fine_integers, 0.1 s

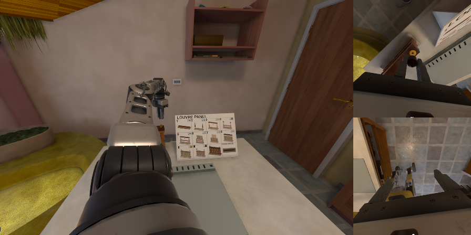R 321 -219 411, 0 0 -100, 0 -100 0, 110. L 197 781 272, 0 0 -100, 42 -91 0, 24. Base. Head 71 25. Camera 70 87 588, 29 86 -42, 95 -32 0
32067,-21939,41124,-31401,-2,-2,11000,19683,78056,27162,-30684,-6725,-37,2378,0,0,0,12415,4350

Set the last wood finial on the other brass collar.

32064,-21936,41124,-31400,-2,-2,11000,19577,77804,25817,-30698,-6728,-30,1795,1,-4,1,12400,4350
